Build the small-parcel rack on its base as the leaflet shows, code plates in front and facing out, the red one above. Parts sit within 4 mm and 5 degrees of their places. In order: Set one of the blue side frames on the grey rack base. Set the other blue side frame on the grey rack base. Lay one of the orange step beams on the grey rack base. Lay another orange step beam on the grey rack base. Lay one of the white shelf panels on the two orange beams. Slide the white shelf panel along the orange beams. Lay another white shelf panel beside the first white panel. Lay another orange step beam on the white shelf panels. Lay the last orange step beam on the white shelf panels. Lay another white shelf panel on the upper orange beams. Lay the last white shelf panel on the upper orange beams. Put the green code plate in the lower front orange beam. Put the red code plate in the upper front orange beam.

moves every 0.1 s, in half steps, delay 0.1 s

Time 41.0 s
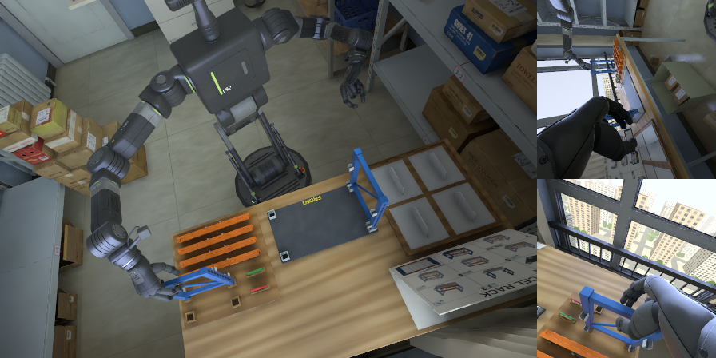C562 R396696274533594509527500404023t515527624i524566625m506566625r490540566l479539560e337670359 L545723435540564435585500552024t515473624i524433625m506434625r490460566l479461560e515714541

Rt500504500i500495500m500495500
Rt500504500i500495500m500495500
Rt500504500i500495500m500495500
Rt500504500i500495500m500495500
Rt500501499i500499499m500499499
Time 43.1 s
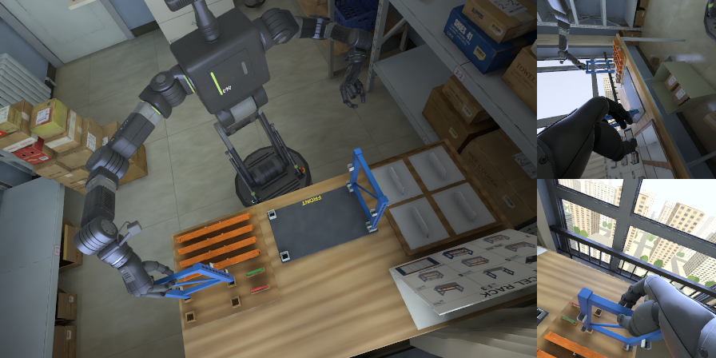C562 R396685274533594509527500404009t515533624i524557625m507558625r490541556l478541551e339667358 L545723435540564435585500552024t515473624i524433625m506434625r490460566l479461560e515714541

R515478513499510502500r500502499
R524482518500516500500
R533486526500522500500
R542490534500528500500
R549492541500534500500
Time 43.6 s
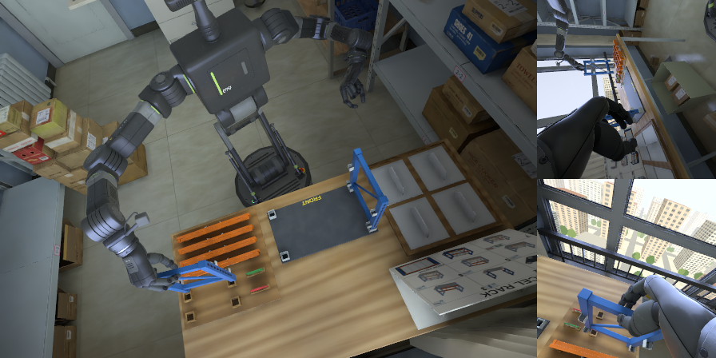C562 R402682278534594505514500401009t515533624i524557625m507558625r490543556l478542551e338665358 L545723435540564435585500552024t515473624i524433625m506434625r490460566l479461560e515714541

R554494545500538500500e504492498
R560494547500542500500e516488490
R561494548501544498500
R563496550501544498500
R563494550500544500500
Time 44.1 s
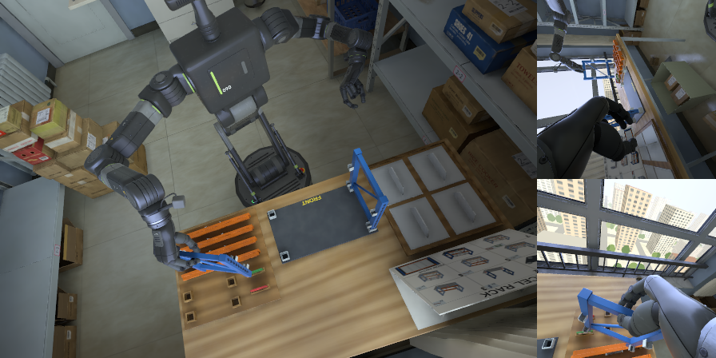C562 R416681288534594492479500402009t515533624i524557625m507558625r490543556l478542551e341664357 L545723435540564435585500552024t515473624i524433625m506434625r490460566l479461560e515714541

R564496548500544500500
R564496548500544500500
R563496550503544500500e581484478
R563496550503542500500e585478482
R563498550500542500500t503517494e591466487
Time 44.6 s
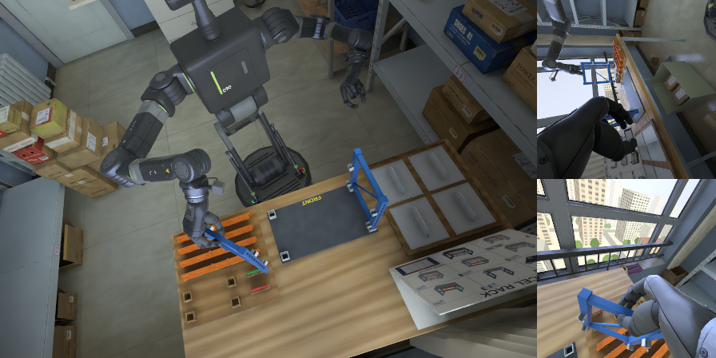C562 R432681300529594480444500417009t515533624i524557625m507558625r490543556l478542551e358662351 L545723435540564435585500552024t515473624i524433625m506434625r490460566l479461560e515714541

R563502550500544500500e594464492
R563500550500544500500e595450501
R563502547503544500500e594436511
R558504546503542500500e591426521
R552504543500540500500e588434527
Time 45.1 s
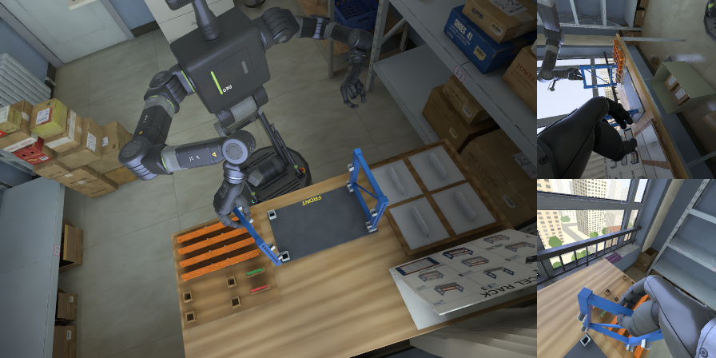C562 R448683312519594472417500444009t516534624i524557625m507558625r490543556l478542551e381651350 L545723435540564435585500552024t515473624i524433625m506434625r490460566l479461560e514714541

R545506537500534500500e580452527
R539506531500530500500e570468527
R530508524500524500500e555482522
R520510517500516500500e539492516
R511508512501510498500e523496510
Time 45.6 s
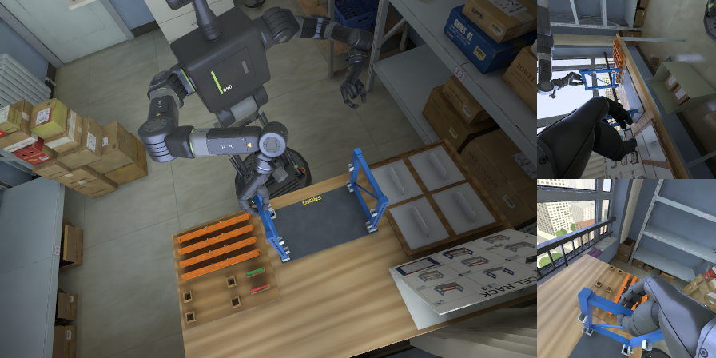C562 R459685320510594467405499469009t516534624i524557625m507558625r490543556l478542551e401640356 L546723435540564435585500552024t515473624i524433625m506434625r490460566l479461560e514714541

R505506507e513494506
R500502503e508488507
R497500503500500500500e505486507
Re503490505
hold
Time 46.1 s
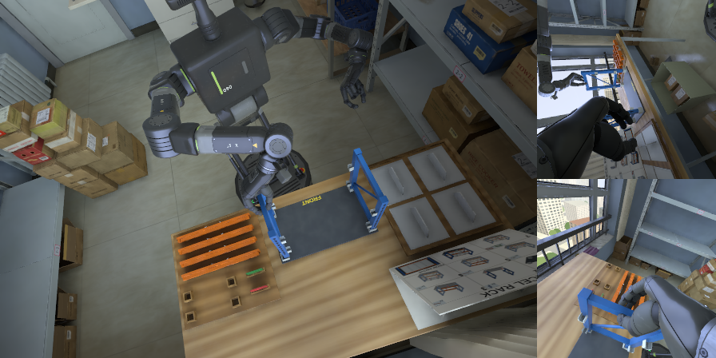C562 R460688321510594467404500472009t516534624i524557625m507558625r490543556l478542551e404638358 L545723435540564435585500552024t515473624i524433625m506434625r490460566l479461560e515714541

hold
hold
hold
hold
R494494500
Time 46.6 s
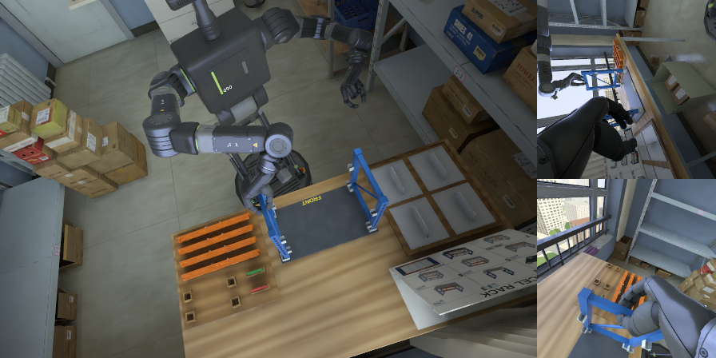C562 R460687321510594467404500472009t516534624i524557625m507558625r490543556l478542551e404638358 L545723435540564435585500552024t515473624i524433625m506434625r490460566l479461560e515714541

R493494499
hold
hold
hold
R496498502
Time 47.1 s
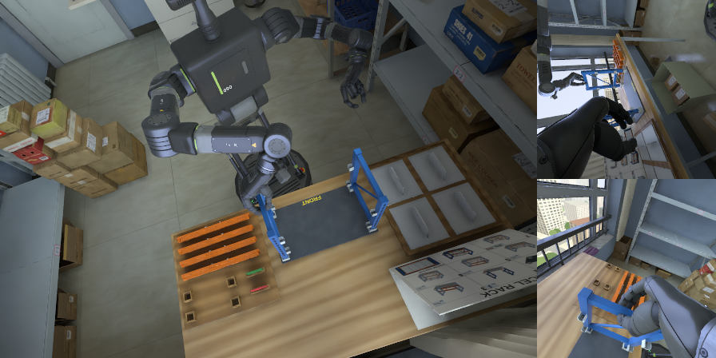C562 R460687321510594467404500472009t516534624i524557625m507558625r490543556l478542551e404637358 L545723435540564435585500552024t515473624i524433625m506434625r490460566l479461560e515714541

Re502490504
R493498502500502500500t504517495
Re502484507
R493500502500502500500e502486507
R493498502498502499500e502484507
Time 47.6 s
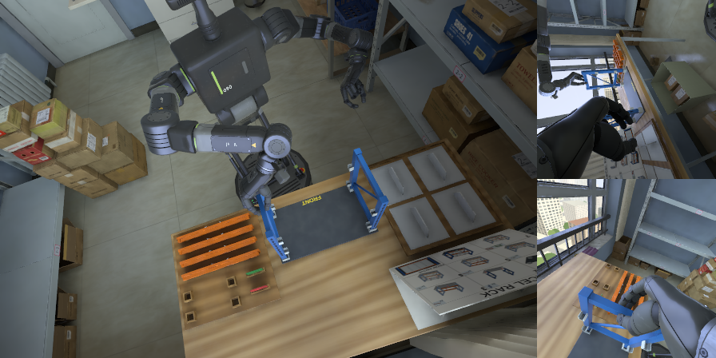C562 R459688321509594467404500473009t516533625i524557625m507558625r490543556l478542551e404636359 L545723435540564435585500552024t515473624i524433625m506434625r490460566l479461560e515714541

R493498502e500488506
R494498500501502498500e502486507
R496504502e505488507
R496506502e503490505
R497510500e505494504
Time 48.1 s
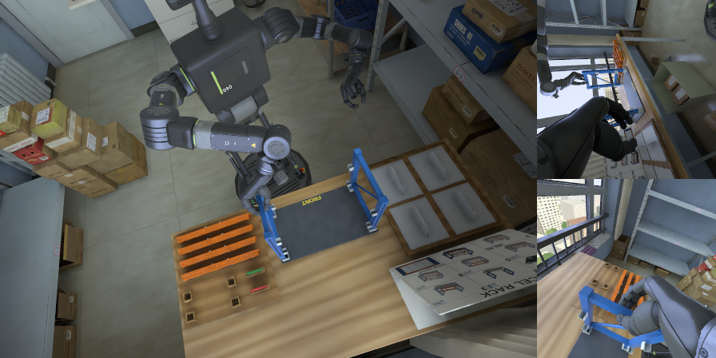C562 R459689321509594467403500474009t517533625i524557625m507557625r490543556l478542551e404633360 L545723435540564435585500552024t515473624i524433625m506434625r490460566l479461560e515714541

R497510500e506494505
R497510500500500500500
hold
Rt502517494
hold
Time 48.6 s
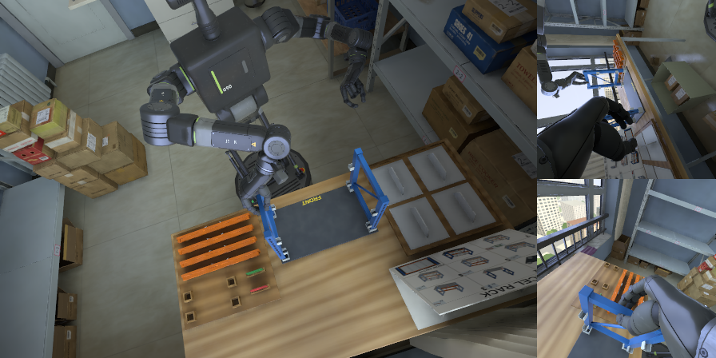C562 R458690322509594466403500474009t517533625i524557625m507557625r490543556l478542551e405631361 L545723436540564434585500552024t515473624i524433625m506434625r490460566l479461560e515714541

hold
hold
R500504497
R500492497
R500480497
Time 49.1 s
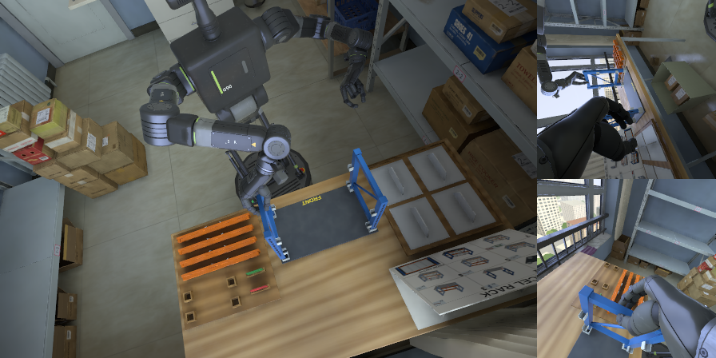C562 R458690322509594466403500474009t517533624i524557625m507557625r490543556l478542551e405631361 L545723436540564434585500552024t515473624i524433625m506434625r490460566l479461560e515714541

R498478496
R497482500500498500500
R497492503500496500500
R499496504
R500498503500496500500
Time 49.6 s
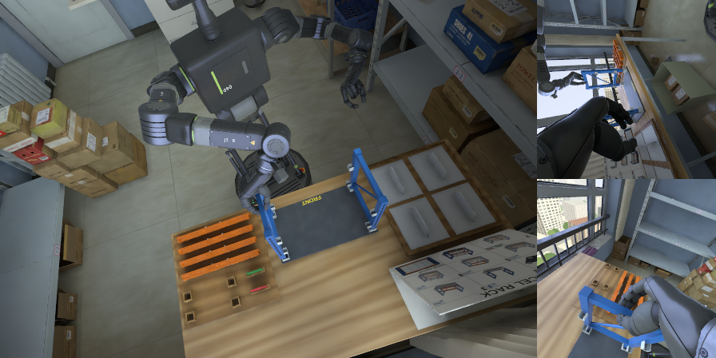C562 R459687321510594467404500473009t516533624i524557625m507557625r490543556l478542551e404630362 L545723435540564435585500552024t515473624i524433625m506434625r490460566l479461560e515714541

R500498500500496500500
R500500500
R497500500500498500500
R496504502
R496508502
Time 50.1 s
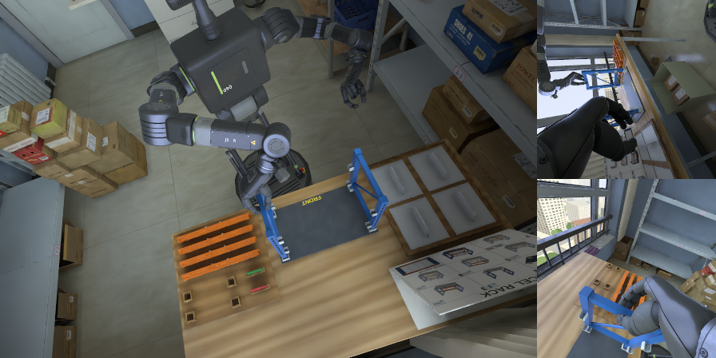C562 R459688321510594467405500470009t516533624i524557625m507557625r490543556l478542551e404630361 L545723435540564435585500552024t515473624i524433625m506434625r490460566l479461560e515714541

R497514500
R497514500
R499508502t501517494m499493497
hold
hold
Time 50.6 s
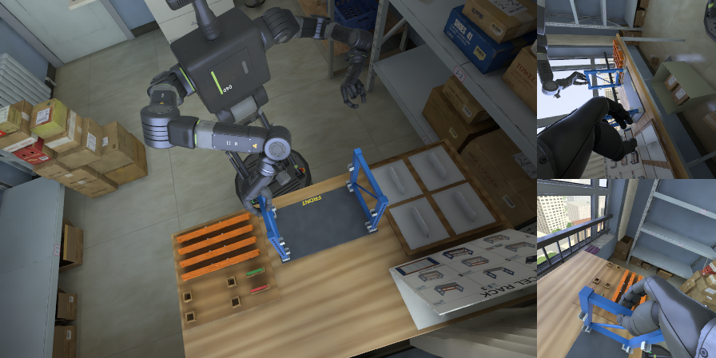C562 R459692321510594467405500470009t516533624i524557625m507558625r490543556l478542551e404632361 L545723435540564435585500552024t515473624i524433625m506434625r490460566l479461560e515714541

hold
R496500499
R497504497
R495510496501498498500
R497514495
R497514495503498500500
R495508496503500500500
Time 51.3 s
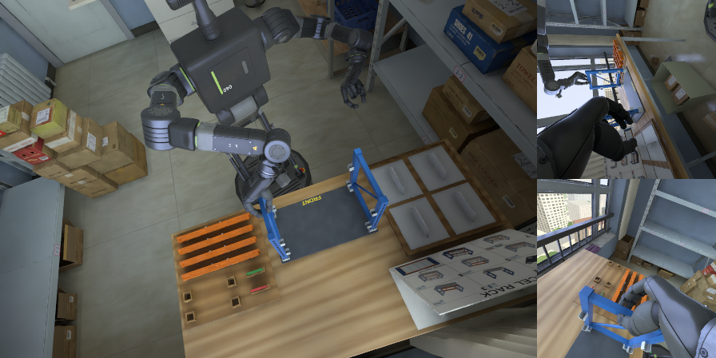C562 R459694321511594468405501469009t516533624i524557626m507558626r490543556l478542551e404633360 L545723435540564435585500552024t515473624i524433625m506434625r490460566l479461560e515714541

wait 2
R497502500t501509497i499495498m499496498
Rt499500500i500499500m500499500
Rt500499500i500501500m500501500
Rt500499500i500502500m500502500
Rt500499500i500503500m500503500
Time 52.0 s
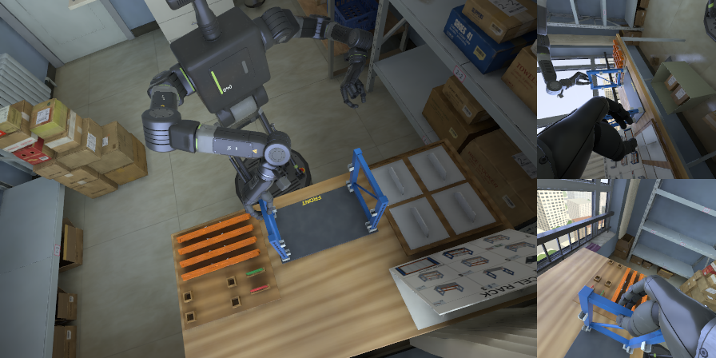C562 R459696320511594469405501469012t516531625i525558626m507558626r490543556l478542551e404634359 L545723436540564435585500552024t515473624i524433625m506434625r490460566l479461560e515714541

Rt500498500i500503500m500503500
Rt500493500i500509500m500509500r500498504l500500502
Rt499491500i499511500m500511500l500499503
Ri499508500r500498507l501498506
Rt499498500
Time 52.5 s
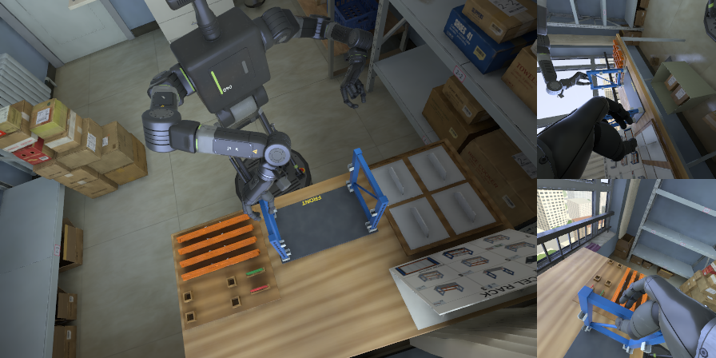C562 R459696320511594469405501469028t516525625i524568626m507568626r490541559l478541553e404634359 L545723436540564435585500552024t515473624i524433625m506434625r490460566l479461560e515714541

Rr500500504l500500503
Rr500500502l500500502
Rr500500502
hold
R497494500r500500501l500500501
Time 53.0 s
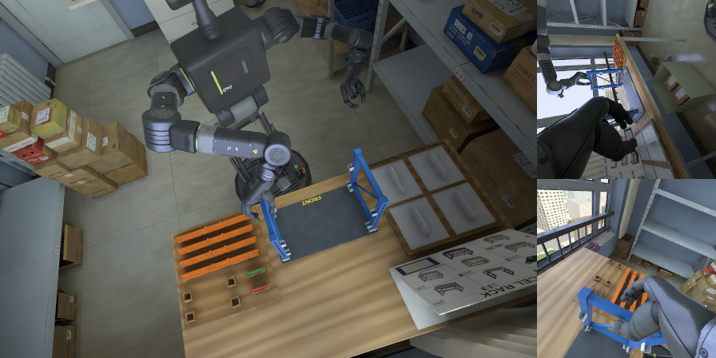C562 R459696320511594469405501469034t515523625i524571626m507572626r490541565l478540558e404634359 L545723436540564435585500552024t515473624i524433625m506434625r490460566l479461560e515714541

R497490500
R498480499
R498468499e499480510
R493460496500498500500
R483460493500492500500
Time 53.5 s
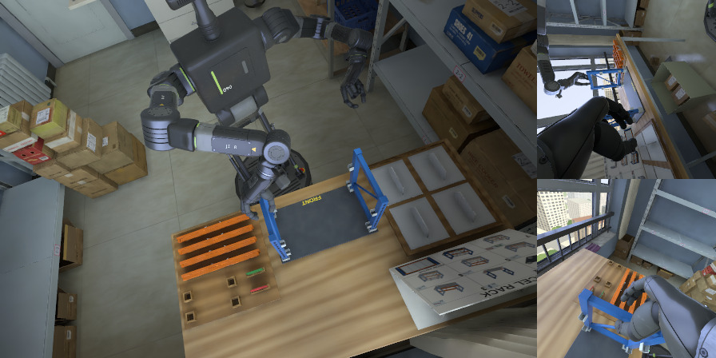C562 R459692320511594469405501469034t515523625i524571626m507572626r490541566l478540559e404632360 L545723435540564435585500552024t515473624i524433625m506434625r490460566l479461560e515714541

R465470485502482501500
R446486474503472500500
R427508462504460501500
R409526452505450504500e377504483
R405544451505444504500e367516487
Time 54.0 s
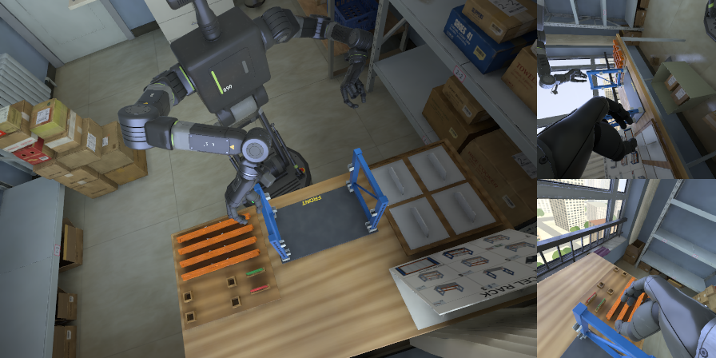C562 R449687316516595473412501452034t515523625i524571626m507572626r490541566l478540559e389629358 L545723436540564434585500552024t515473624i524433625m506434625r490460566l479461560e515714541

R406558455505442504500
R415572460505440504500e368562490
R427584462503440505500e379576495
R435594465502440504500e392588501
R440602468502440504500
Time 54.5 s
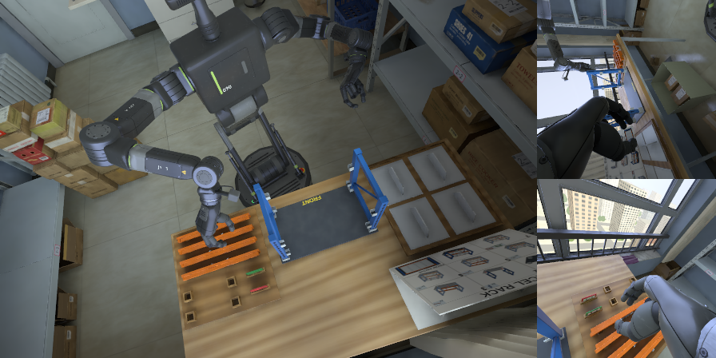C562 R427703305522597487448501415034t515523625i524571626m507572626r490541566l478540559e356640356 L545723436540564434585500552024t515473624i524433625m506434625r490460566l479461560e515714541

R441606470500440506500e419576517
R444608470500440506500e433572519
R446604471500442506500e450558517
R448602471499446504500e464552514
R456592475499452504500e481544507
